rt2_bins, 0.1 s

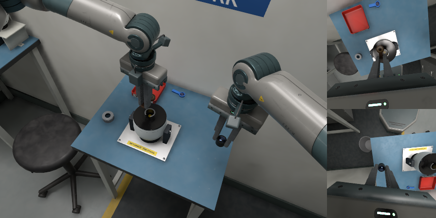R 611 -169 206, 0 0 -100, 0 100 0, 26. L 579 95 197, 0 0 -100, 6 -100 0, 12. Base. Camera 240 -208 766, 50 34 -80, 60 -80 4

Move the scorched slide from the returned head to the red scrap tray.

0 128 128 128 128 128 128 216 143 142 125 128 129 113 254 128 128 128
